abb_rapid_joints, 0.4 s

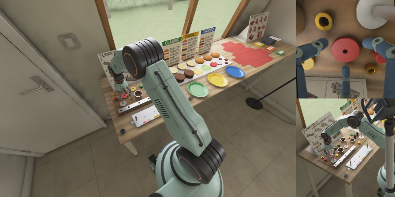R joints -10 43 83 -1 48 -52, 560 97 31, -1 0 -100, 46 89 0, 70, tips 0 -43 147, 37 21 147, -37 21 147. Torso joints 289. Base. Head -30 55. Camera 35 174 670, 50 -29 -82, -50 -87 0
MoveAbsJ [-9.5,42.9,82.8,-1.4,47.8,-51.9], vmax, fine, tool0;
g_MoveTo 69.7;
Set_thumb [0.0,-43.0,146.5];
Set_index [37.0,21.2,146.8];
Set_middle [-37.2,21.3,146.6];
Set_torso [288.8];
Set_base [0.0,0.0,0.0];
Set_head [-30.0,54.7];

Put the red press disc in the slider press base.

MoveAbsJ [-9.6,43.7,83.1,-1.9,46.4,-51.4], vmax, fine, tool0;
g_MoveTo 70.4;
Set_index [37.2,21.2,146.8];
Set_middle [-37.6,21.1,146.6];
Set_base [0.0,0.1,0.0];
